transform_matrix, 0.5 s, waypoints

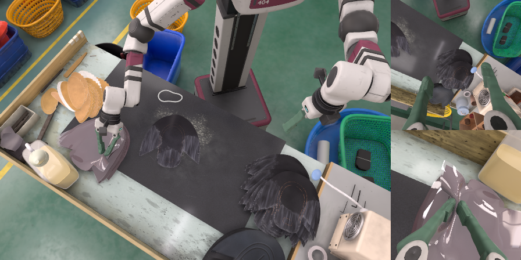R 354 -667 27, 61 -42 -67, -56 -83 0, 5. L 522 -60 308, 0 0 -100, 0 100 0, 100. Camera 737 -430 993, -36 10 -93, 25 97 0
right matrix: 0.552 -0.563 0.615 0.354 -0.378 -0.826 -0.418 -0.667 0.743 -0.002 -0.669 0.027; gripper: 0.005
left matrix: -1.000 0.000 0.001 0.522 0.000 1.000 -0.004 -0.060 -0.001 -0.004 -1.000 0.308; gripper: 0.100

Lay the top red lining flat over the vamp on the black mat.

right matrix: 0.566 -0.554 0.611 0.353 -0.381 -0.832 -0.403 -0.634 0.732 -0.005 -0.682 0.068; gripper: 0.006
left matrix: -1.000 0.000 0.000 0.523 0.000 1.000 -0.001 -0.064 0.000 -0.001 -1.000 0.307
